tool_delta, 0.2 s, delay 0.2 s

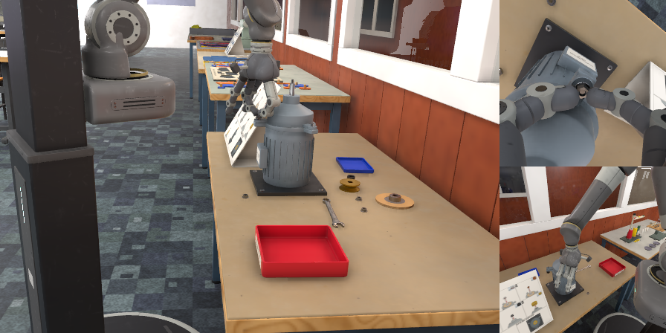R 36 279 1346, 0 100 0, -59 0 81, 7, tips 0 -16 158, 30 106 170, 0 14 160, -30 106 170. Base. Camera 488, 1 31 95, 100 -4 0

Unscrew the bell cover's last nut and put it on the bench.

R500500500500500591497t500502499i500517488m500497499r500517488 B500500500
